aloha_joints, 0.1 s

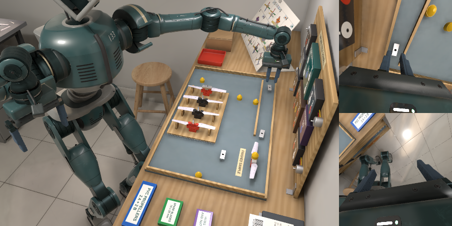R joints 131 78 -96 130 -60 110 -125, 281 -302 1059, 0 0 -100, 4 -100 0, 110. L joints 84 64 -94 42 95 -83 -82, 465 631 837, -1 -1 -100, -86 -51 2, 24. Torso joints 325. Base. Camera 910 -468 1589, -54 54 -65, 73 69 -3
[1.472, 1.124, -1.635, 0.731, 1.666, -1.454, -1.439, 0.22, 2.294, 1.354, -1.673, 2.270, -1.044, 1.920, -2.180, 1.00, 0.325, 0.000, 0.000, 0.000]

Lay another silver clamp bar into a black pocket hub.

[1.467, 1.128, -1.634, 0.738, 1.664, -1.441, -1.435, 0.22, 2.294, 1.354, -1.673, 2.270, -1.043, 1.920, -2.180, 1.00, 0.325, 0.000, 0.000, 0.000]
